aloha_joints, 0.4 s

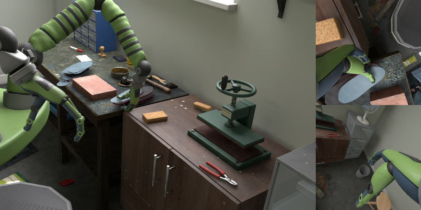R joints -29 -20 -30 127 -42 38 17, 448 -369 359, 0 0 -100, 100 0 0, 118, tips 15 -28 141, 23 110 144, 6 110 144. L joints 37 37 18 111 -59 57 -10, 404 484 50, -70 48 -53, -44 30 85, 30, tips 15 -19 147, 23 -63 144, 6 -63 143. Torso joints 366. Camera 824 -1127 849, -13 89 -44, 98 17 7
[0.642, 0.645, 0.308, 1.941, -1.023, 1.003, -0.169, 0.25, 0.015, -0.019, 0.147, 0.023, -0.063, 0.144, 0.006, -0.063, 0.143, -0.507, -0.358, -0.518, 2.216, -0.730, 0.662, 0.292, 1.00, 0.015, -0.028, 0.141, 0.023, 0.110, 0.144, 0.006, 0.110, 0.144, 0.366]

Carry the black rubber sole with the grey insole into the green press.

[0.642, 0.646, 0.308, 1.940, -1.023, 1.003, -0.169, 0.15, 0.015, -0.025, 0.147, 0.023, -0.055, 0.144, 0.006, -0.056, 0.143, -0.507, -0.358, -0.518, 2.216, -0.730, 0.662, 0.292, 1.00, 0.015, -0.028, 0.141, 0.023, 0.110, 0.144, 0.006, 0.110, 0.144, 0.366]
